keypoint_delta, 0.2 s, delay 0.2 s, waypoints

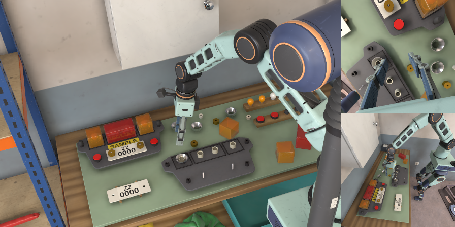R -56 1084 1167, -17 99 0, -4 -1 100, 58. Base. Camera 1187, -5 64 76, 100 8 0

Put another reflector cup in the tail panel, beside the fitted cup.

R503499535476497509500496508 B500500500
